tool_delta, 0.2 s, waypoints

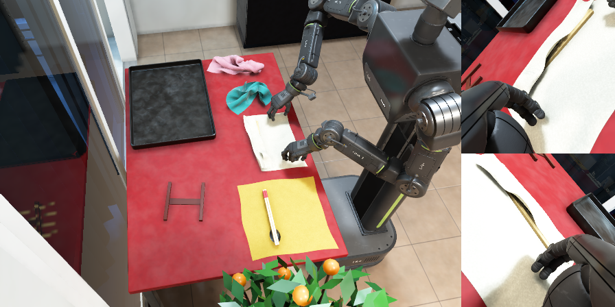R 206 1138 1026, -1 100 0, -91 -1 -41, 46, tips 13 10 104, 20 68 105, 6 68 105, -8 34 56, -18 33 50. L 247 1136 813, -1 100 0, 99 1 -10, 46, tips 13 -10 104, 20 -69 106, 5 -69 105, -8 -34 55, -18 -33 50. Base. Camera 1161, 1 81 59, 100 -1 0

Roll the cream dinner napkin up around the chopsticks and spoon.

R500500510501501500501t500500500i500500500m500500500l499500500 L500501511500500500499m500500500r500500500l500500499 B500500500
